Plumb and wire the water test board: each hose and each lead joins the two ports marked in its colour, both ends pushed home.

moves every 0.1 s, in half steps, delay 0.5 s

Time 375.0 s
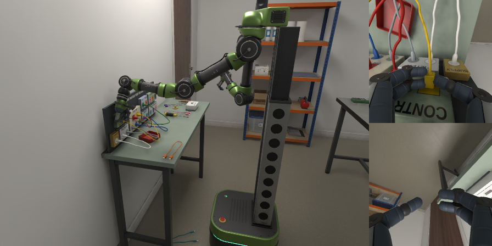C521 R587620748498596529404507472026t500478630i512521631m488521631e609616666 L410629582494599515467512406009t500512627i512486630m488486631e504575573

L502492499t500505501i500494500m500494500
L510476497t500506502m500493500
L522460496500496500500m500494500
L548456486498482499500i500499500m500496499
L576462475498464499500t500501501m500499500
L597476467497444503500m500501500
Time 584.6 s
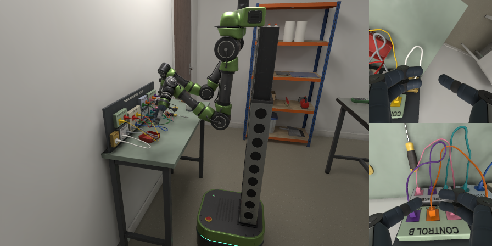C521 R467621705478597510470503405026t500478629i512521631m488521631e549609672 L458622564462592489503489401026t500522629i512479631m488479630e549616563

R658500574512546505500 L419502635505524482500
R660500573509548503500 L419506635504518480500
R658498574507550502500 L425516625504512478500
R657498572504552499500 L433526610502506479500
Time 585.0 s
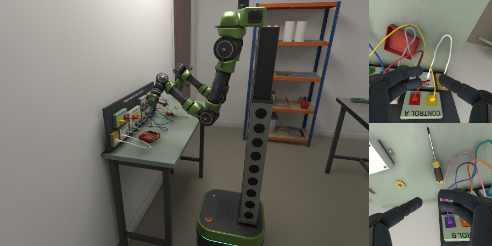C521 R494621717474594523451507413026t500478629i512521631m488521631e571615671 L444622588469595499482493402026t500522629i512479631m488479630e532612573

R657498572501552498500 L452540577
R655498572498550494500 L472546546
R646498569493548496500 L489536518
R631498561488544495500 L497518505
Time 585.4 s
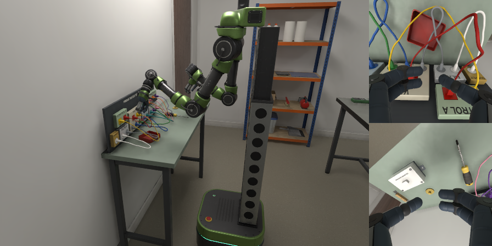C521 R521621731478591535429509430026t500478629i512521631m488521631e587616667 L430623611481598504470498405026t500522629i512479631m488479630e515603586

R607498549484538496500
R578500537483530499500
R545500524
R522498510494510500500
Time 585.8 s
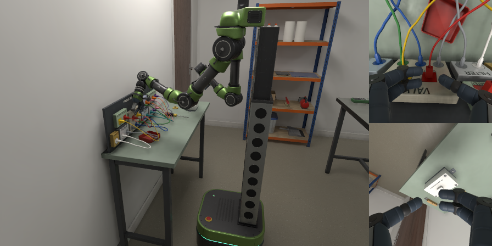C521 R544620742489592538413510451026t500478629i512521631m488521631e590616663 L424630622487599504469499405026t500522629i512479631m488479630e508597592

hold
hold
hold
hold
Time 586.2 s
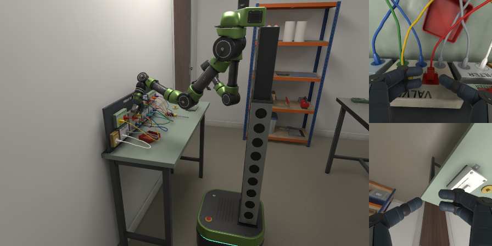C521 R561620750497595531405507469026t500478629i512521631m488521631e586616666 L424631622486599504469500405026t500522629i512479631m488479630e508597592

hold
hold
R499500498 L501498496
R499500496
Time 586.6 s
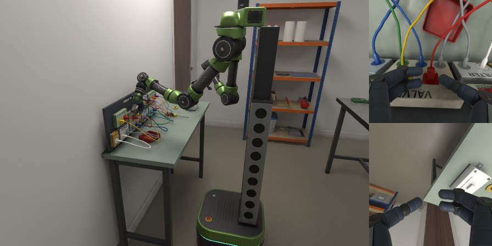C521 R563620751498596529404507472026t500478629i512521631m488521631e584616668 L424631622486599504469500405026t500522629i512479631m488479630e508597592

hold
L501498498
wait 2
L498516501
L492530502501500498500
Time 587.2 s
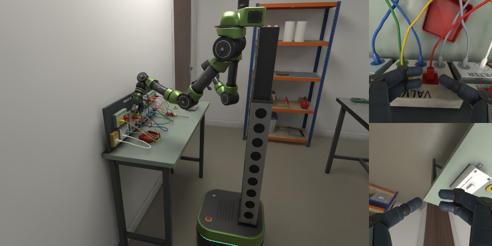C521 R562620751498596529404507472026t500478629i512521631m488521631e585616668 L424631622486599504469500405026t500522629i512479631m488479630e508597592

L492538500
L494532500
L498524499
L499516498
hold
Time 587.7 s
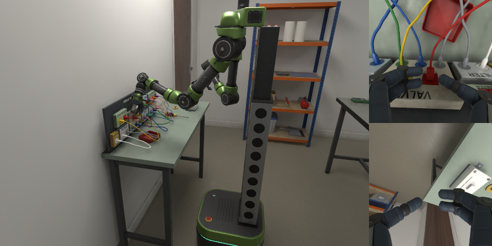C521 R562620751498596529404507472026t500478629i512521631m488521631e585616668 L423633622487599504469500405026t500522629i512479631m488479630e508597592

hold
hold
Lm500499501
hold
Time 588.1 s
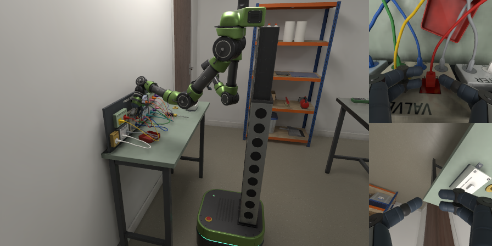C521 R562620751498596529404507472026t500478629i512521631m488521631e585616668 L422638623488599505469501405026t500522629i512479631m488479630e507596592

hold
Lt500495500i500505500m500505500
hold
Lt500495500i500505500m500505500
Lt500495500i500505500m500505500
Lt500495500i500505500m500505500
Lt500498499i500501499m500501499
